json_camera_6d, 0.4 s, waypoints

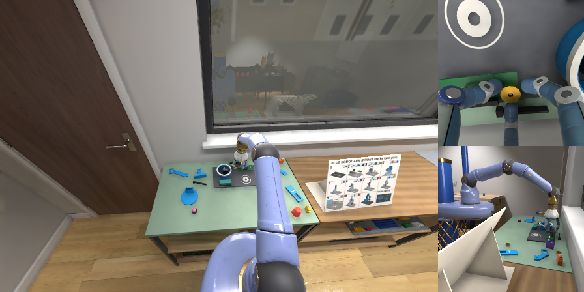R 141 141 1014, 0 73 68, -84 -37 40, 29, tips 0 -21 146, 20 12 147, -20 12 147. Base. Camera 1623, 0 -75 -66
{"arm": {"position": [0.141, 0.141, 1.014], "rotation": [-0.549, 0.568, -0.614, -0.836, -0.371, 0.404], "gripper": 0.029, "thumb": [0.000, -0.021, 0.146], "index": [0.020, 0.012, 0.147], "middle": [-0.020, 0.012, 0.147]}, "base": [0.000, 0.000, 0.000]}

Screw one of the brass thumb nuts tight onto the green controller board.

{"arm": {"position": [0.142, 0.141, 1.014], "rotation": [-0.548, 0.568, -0.614, -0.836, -0.371, 0.403], "gripper": 0.019, "thumb": [0.000, -0.019, 0.146], "index": [0.016, 0.009, 0.146], "middle": [-0.017, 0.010, 0.146]}, "base": [0.000, 0.000, -0.001]}
